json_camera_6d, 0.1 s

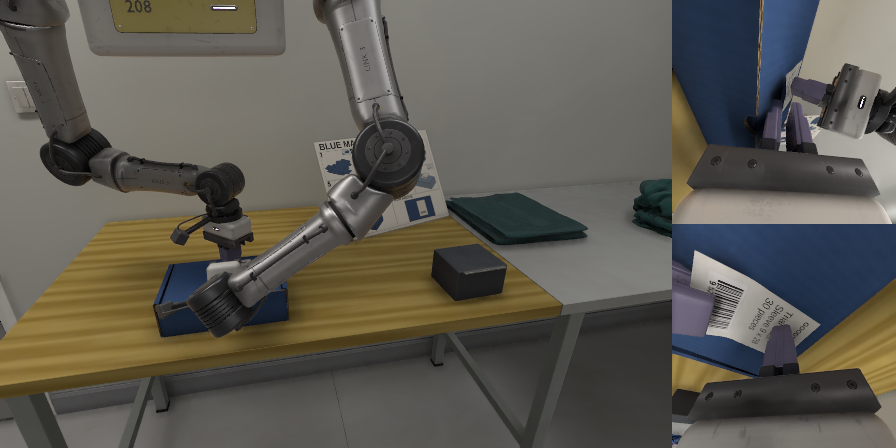R -224 79 806, 1 91 41, -84 -21 50, 0. L -207 110 728, -20 -5 98, -8 -99 -7, 10. Base. Camera 480, -1 -92 -40
{"right": {"position": [-0.224, 0.079, 0.806], "rotation": [-0.541, 0.349, -0.765, -0.841, -0.212, 0.498], "gripper": 0.000}, "left": {"position": [-0.207, 0.110, 0.728], "rotation": [-0.977, 0.089, -0.195, -0.077, -0.995, -0.071], "gripper": 0.010}, "base": [0.000, 0.000, 0.000]}

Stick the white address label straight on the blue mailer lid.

{"right": {"position": [-0.224, 0.087, 0.810], "rotation": [-0.541, 0.339, -0.770, -0.841, -0.212, 0.498], "gripper": 0.004}, "left": {"position": [-0.206, 0.111, 0.727], "rotation": [-0.976, 0.091, -0.197, -0.079, -0.995, -0.069], "gripper": 0.013}, "base": [0.000, 0.000, 0.000]}
